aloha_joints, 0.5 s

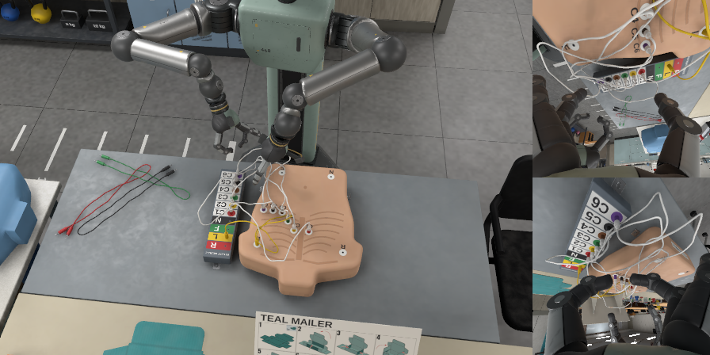R joints 93 49 -85 133 -67 -12 33, 474 -75 182, 34 40 -85, -76 65 0, 22, tips 0 -20 129, 23 103 129, 0 19 130, -23 99 132. L joints 124 25 -120 98 -51 31 -22, 560 45 231, 2 -31 -95, 98 -19 8, 101, tips 0 60 146, 23 -101 131, 0 -58 147, -23 -102 130. Torso joints 679. Base. Camera 1546 329 1571, -57 -16 -81, -25 97 -2
[2.159, 0.429, -2.091, 1.705, -0.895, 0.547, -0.382, 0.80, 0.000, 0.060, 0.146, 0.023, -0.101, 0.131, 0.000, -0.058, 0.147, -0.023, -0.102, 0.130, 1.619, 0.856, -1.483, 2.321, -1.178, -0.204, 0.573, 0.17, 0.000, -0.020, 0.129, 0.023, 0.103, 0.129, 0.000, 0.019, 0.130, -0.023, 0.099, 0.132, 0.679, 0.000, 0.000, 0.000]

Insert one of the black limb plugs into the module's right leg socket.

[2.185, 0.435, -2.083, 1.698, -0.916, 0.577, -0.390, 0.81, 0.000, 0.061, 0.145, 0.023, -0.103, 0.129, 0.000, -0.060, 0.146, -0.023, -0.103, 0.129, 1.619, 0.856, -1.483, 2.321, -1.177, -0.204, 0.572, 0.18, 0.000, -0.021, 0.129, 0.023, 0.103, 0.129, 0.000, 0.020, 0.131, -0.023, 0.103, 0.128, 0.679, 0.000, 0.000, 0.000]
